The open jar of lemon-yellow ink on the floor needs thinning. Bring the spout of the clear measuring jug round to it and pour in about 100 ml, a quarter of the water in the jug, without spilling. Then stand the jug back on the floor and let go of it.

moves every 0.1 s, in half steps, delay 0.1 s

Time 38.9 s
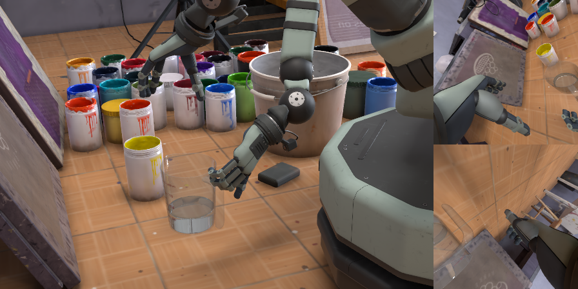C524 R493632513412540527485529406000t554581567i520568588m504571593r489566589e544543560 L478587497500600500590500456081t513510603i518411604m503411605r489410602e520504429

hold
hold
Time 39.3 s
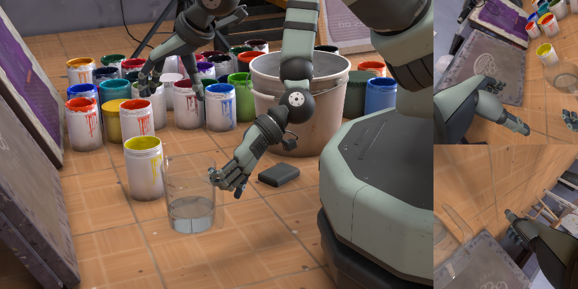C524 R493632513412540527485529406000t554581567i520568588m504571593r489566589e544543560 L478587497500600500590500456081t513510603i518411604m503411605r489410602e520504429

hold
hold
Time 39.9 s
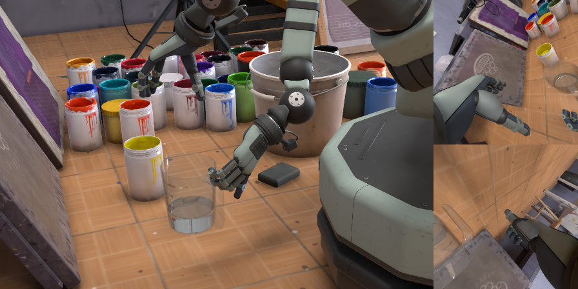C524 R493632513412540527485529406000t554581567i520568588m504571593r489566589e544543560 L478587497500600500590500456081t513510603i518411604m503411605r489410602e520504429

hold
hold
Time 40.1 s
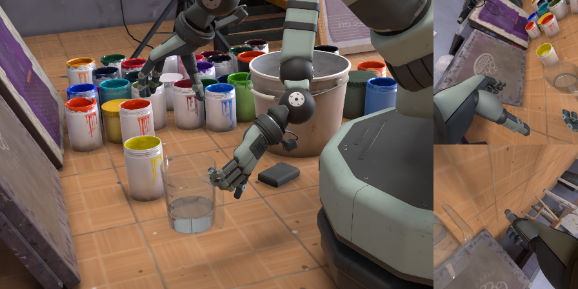C524 R493632513412540527485529406000t554581567i520568588m504571593r489566589e544543560 L478587497500600500590500456081t513510603i518411604m503411605r489410602e520504429

done
